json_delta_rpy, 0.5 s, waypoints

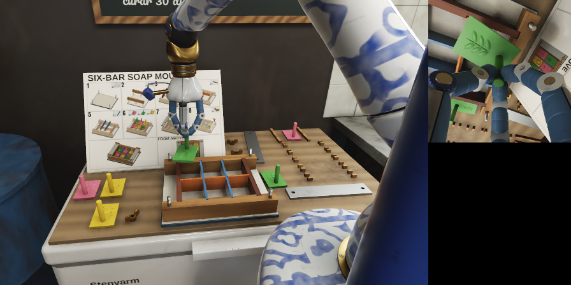R 487 289 1021, 0 0 -100, 99 -15 0, 5, tips 0 -12 145, 9 5 145, -8 5 145. Base. Camera -184 301 1336, 88 -11 -46, -12 -99 1

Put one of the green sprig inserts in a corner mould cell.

{"arm": {"position": {"x": 1.2, "y": -9.8, "z": -34.1}, "rotation": {"roll": 0.0, "pitch": -0.1, "yaw": 8.7}, "grip": 0.09, "thumb": {"thumb_x": 0.0, "thumb_y": 19.0, "thumb_z": -11.5}, "index": {"index_x": -23.0, "index_y": -16.0, "index_z": -18.5}, "middle": {"middle_x": 21.5, "middle_y": -14.0, "middle_z": -16.5}}, "base": {"forward": -0.1, "left": 0.1, "turn_left": 0.0}}
